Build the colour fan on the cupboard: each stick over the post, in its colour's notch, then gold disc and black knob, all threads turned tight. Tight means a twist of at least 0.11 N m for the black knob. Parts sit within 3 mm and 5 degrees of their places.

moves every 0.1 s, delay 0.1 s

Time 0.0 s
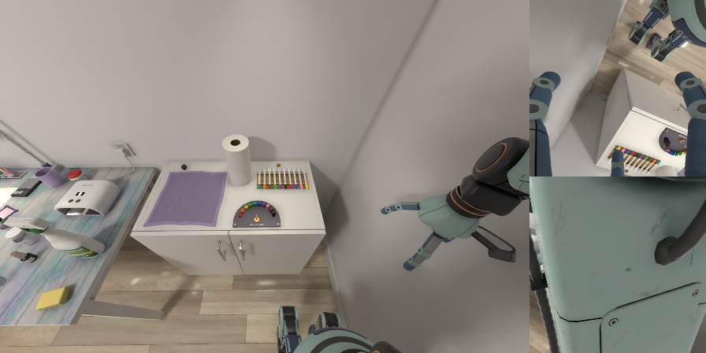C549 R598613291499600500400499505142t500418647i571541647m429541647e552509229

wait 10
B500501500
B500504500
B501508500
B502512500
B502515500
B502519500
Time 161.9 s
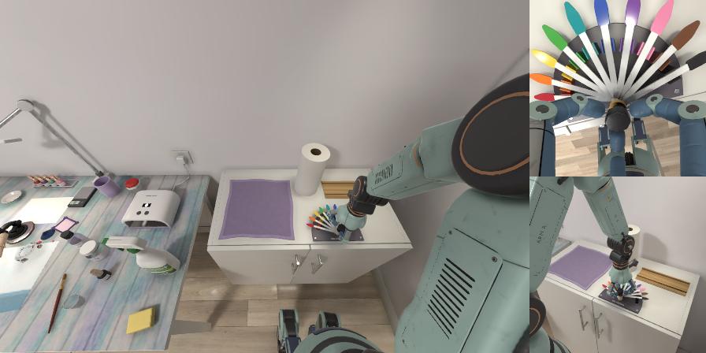C549 R576664317500600500578500437032t500475632i521511633m480512632e566525275

R500500500500442499500
R500500500500441500500
R501500500500442500500
R501500500500441500500
R500500501499441500500
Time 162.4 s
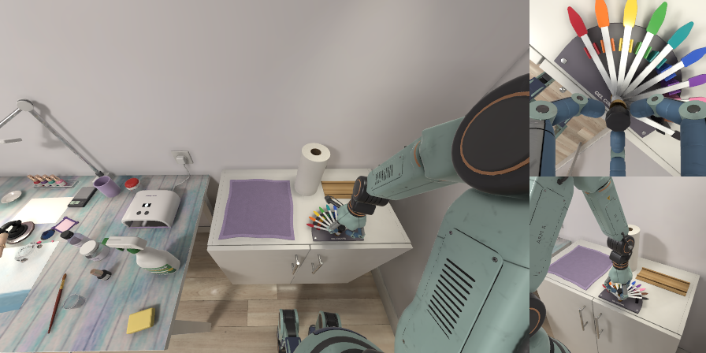C549 R576664317500600500591500542033t500475632i521512633m479512632e566525275

R500500501499442499500
R500500501500442499500
R500500500500442500500
R499500500500442500500
R499500500500441500500
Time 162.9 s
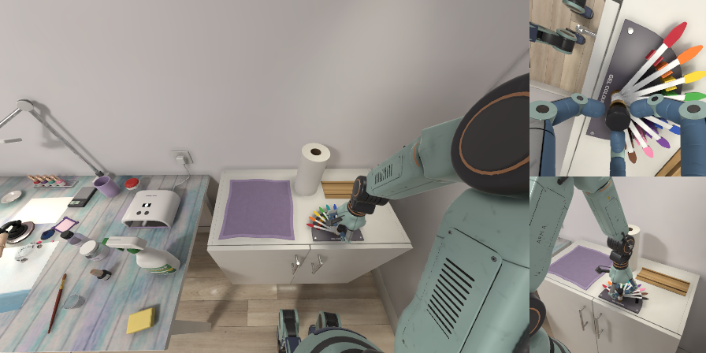C549 R576664318500600500504500600033t500475632i521512633m479512632e566525275

R500500500500441500500
R500500500500441499500
R499500500500442499500
R499500500499442499500
R500500500499442500500
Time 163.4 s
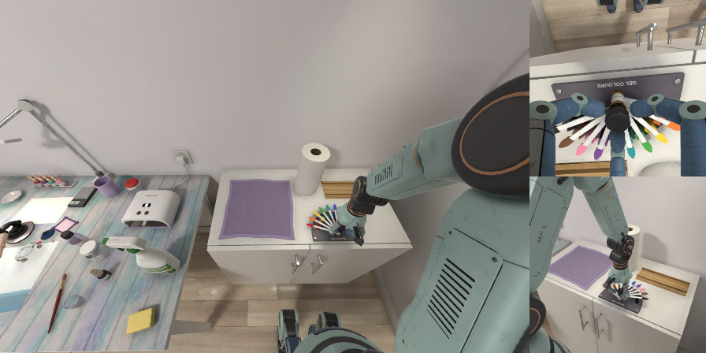C549 R576664318500600501412500547033t500475632i521512633m479512632e566525275

R500500500500441500500
R500500500500442500500
R500500500500441499500
R500500500500441499500
R500500499500446500500
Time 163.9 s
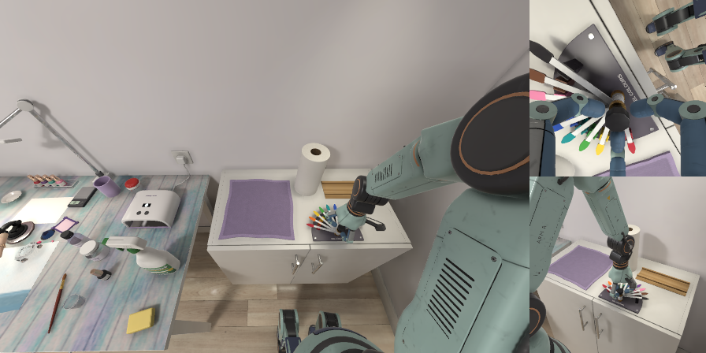C549 R576664318500600500419500442033t500475632i521512633m479512632e566525276

R500500499500466500500
R500500500500488500500
hold
hold
R500500500500501500500t500506500i495498500m504498500
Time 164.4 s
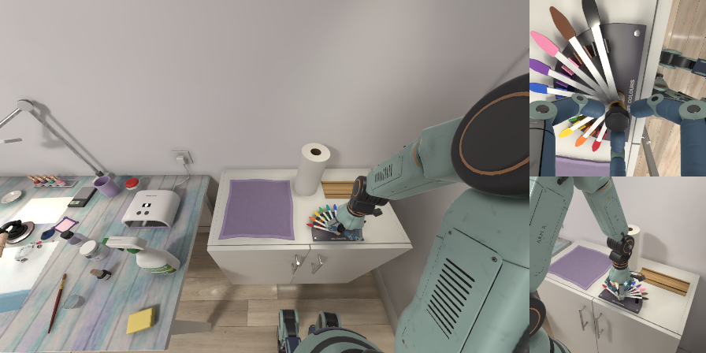C549 R576664317500600500459500409033t500475632i521512633m479512632e566525275

R500500500500504500500
R500500500500511500500i496497500m504498500
R500500500500519500500t500498500i500499500m504498500
R500500500500536500500t500499499i499499499m500499500
R500501500500551500500t500502498i495498497m503498498
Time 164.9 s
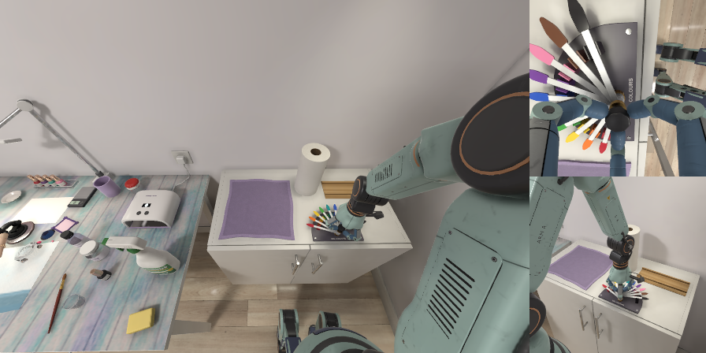C549 R576664318500600500444500417025t500479633i518510633m483510633e566525275

R500501500500557500500t500506497i492496495m506496495
R500500501500558501500t500508496i489494493m509494493
R500500501501558501500t500507497i491495494m509494494
R501500500500559500500
R501500500500559500500i491495495m508494495
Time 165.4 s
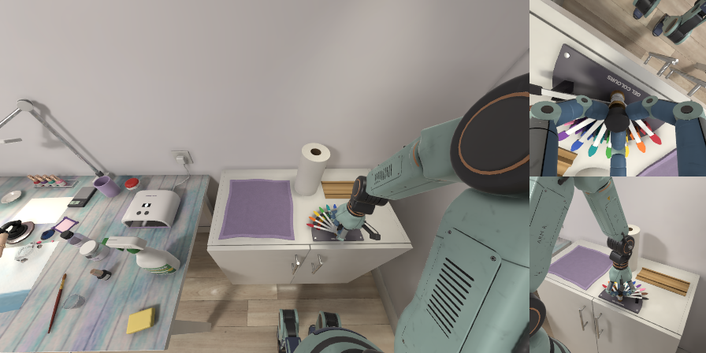C549 R576664318500600500400500506022t500480632i516509632m484510631e566525276

R501500500500558500500
R501500500500558501500
R501500500500559501500
R501500500500558500500
R501500499500559500500
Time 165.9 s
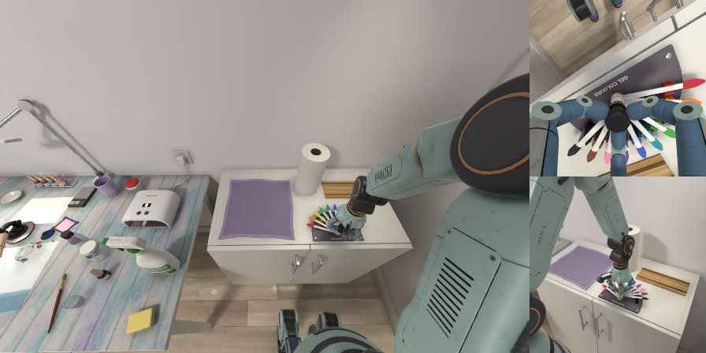C549 R576664318500600500460500592022t500480632i516509632m484510632e566525276

R501500499501558500500
R501500499501559500500
R500500499500557501500
R500500499500559501500
R500500499500559500500
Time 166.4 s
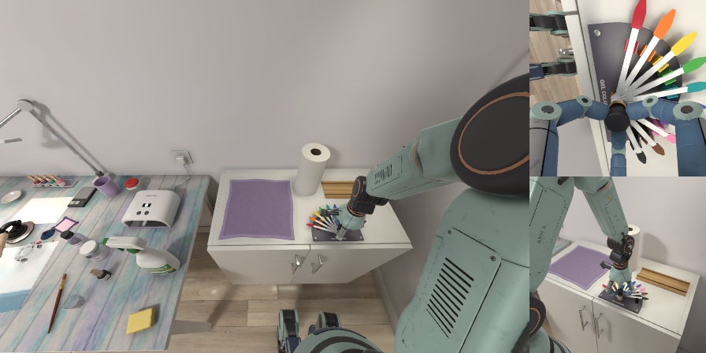C549 R576664318500600500564500577022t500480632i517509632m485510632e566525276

R500500499500558500500
R500500499501558500500
R500500499501557500500
R499500499500558500500
R499500499500559501500
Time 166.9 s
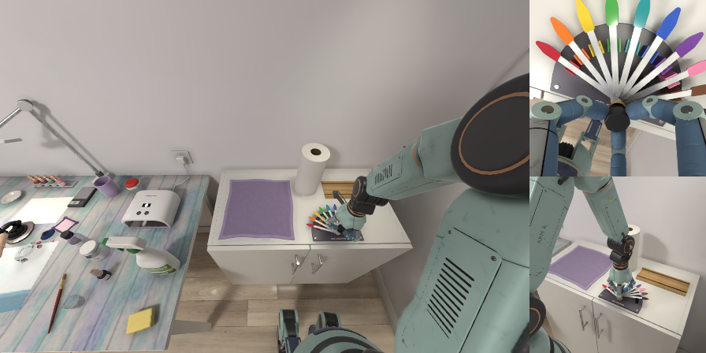C549 R576664317500600500597500476022t500480632i517509632m485510632e566525276

R499500499500558500500
R499499500500558500500
R499500500500558500500
R499500500501555500500
R499499500500535500500
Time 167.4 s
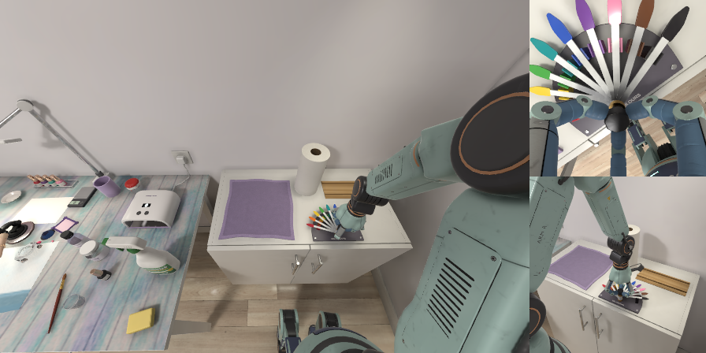C549 R576664317500600500523500403022t500480632i517509632m485510632e566525276

R500500500500512500500
R500500500
Rt500505496i492496495m506495496
Rt500503498i495498497m503497498
R500500500500499500500t500501499i498499499m501499499
R500500500500497500500t500499500i501500500m499501500
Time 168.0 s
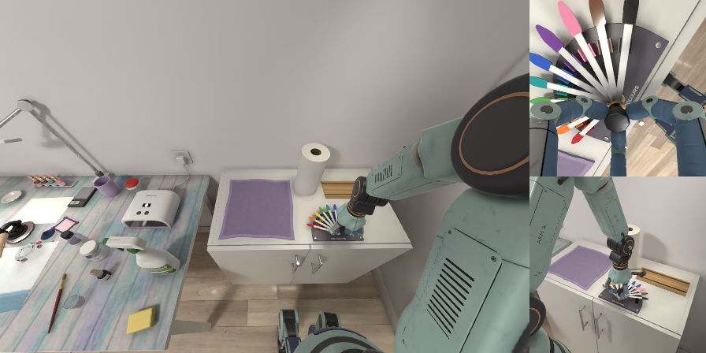C549 R576664317500600500492500400022t500480632i517509632m484510632e566525276

R500500500500490500500t500497500i503501500m498501500
R500500500500481500500t500496500i503502500m497502500
R500500500500464500500
R500500500500449500500t500499500i502501500m498501500
R500500500500443499500i501501500m498501500
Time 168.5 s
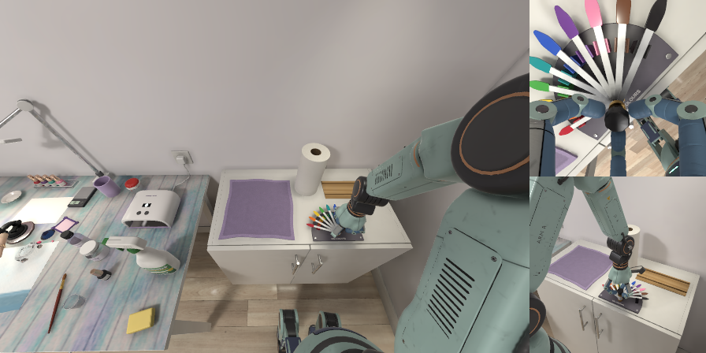C549 R576664317500600500524500403030t500475632i520511632m481512632e566525275

R501500500500443499500i501501500
R501500500499442500500
R501500500499442500500
R500500500500442500500t500500501m499500501
R500500500500442500500
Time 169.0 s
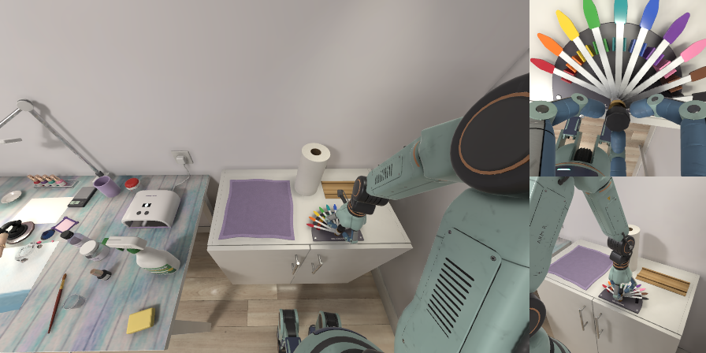C549 R576664317500600499597500478032t500475632i521512633m479513632e566525276

R500500500500441500500
R500500501500441500500
R500500501500442500500
R500500500500443499500
R500500500500443499500
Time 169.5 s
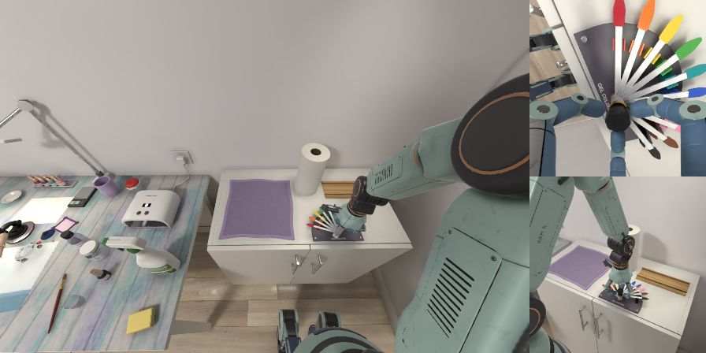C549 R576664317500600500564500577033t500475633i521512633m479513633e566525276

R500500501500442500500
R500500501499442500500
R500500500499440499500
R499500500500441500500
R499500500500443500500
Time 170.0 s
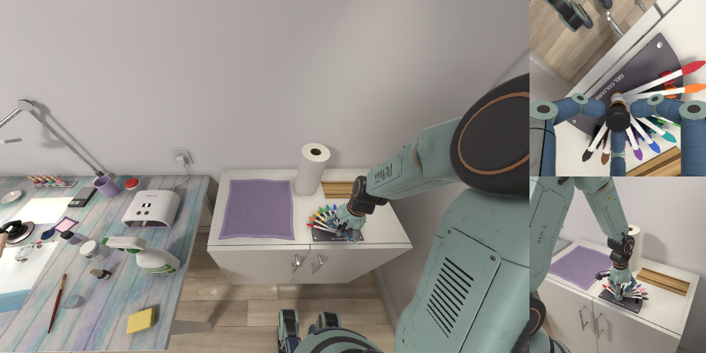C549 R576664318500600500460500591033t500475633i521512633m479513633e566525276

R500500500500443500500
R500500500500442500500
R500500500500441499500
R499500500500441499500
R499500499500441500500
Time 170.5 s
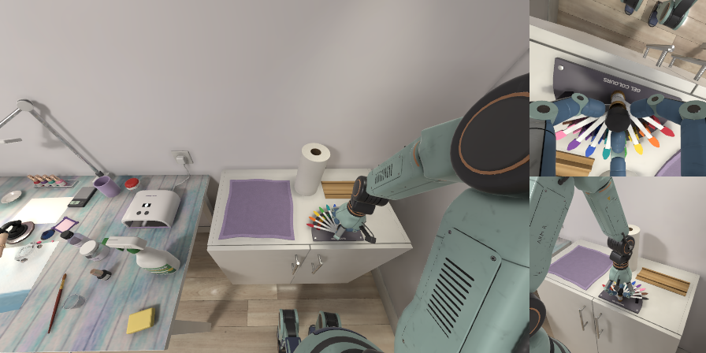C549 R576664318500600500400500506033t500475633i521512633m479513633e566525276

R500500499500442500500
R500500500500442499500
R500500500500446499500
R500500500500466500500
R500500499500488500500
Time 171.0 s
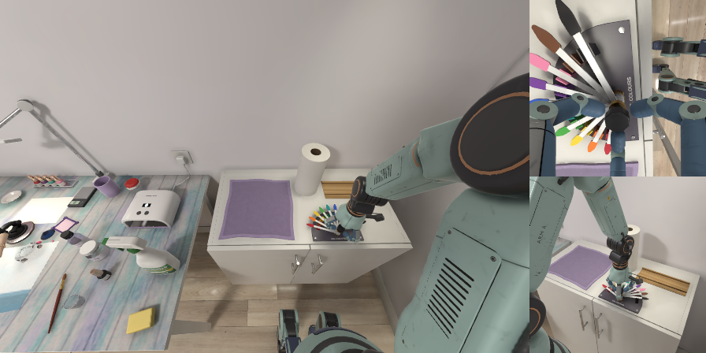C549 R576664318500600500448500415033t500475633i521512633m479513633e566525276

hold
R500500500
hold
hold
R500500500500501500500t500505500i496498500m505497500
R500500500500503500500
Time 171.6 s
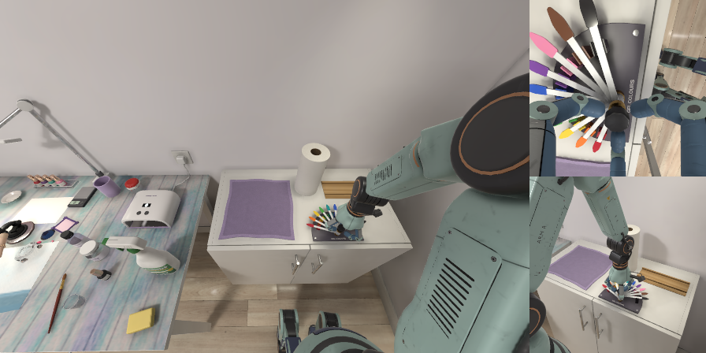C549 R576664317500600500457500410033t500476633i521512633m479513633e566525276

R500500500500510500500t500505500i496498500
R500500500500520500500t500499499i496497500m505497499
R500500500500536500500t500499499i499499499m501499499
R500500500500550501500t500503498i496498497m504497497
R500500501500556501500t500507497i492497495m507495495
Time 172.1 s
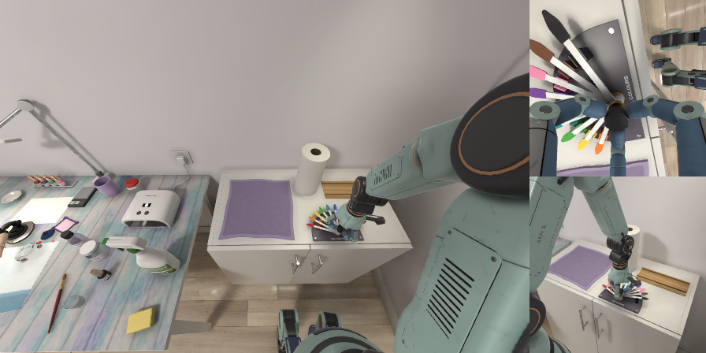C549 R576664317500600500423500436025t500478633i518509633m483510633e566525276

R501501501500557500500t500508496i490495494m510494493
R500500500500558500500
R500500500500557500500
R501500500500557500500
R501500500500557500500m509493494
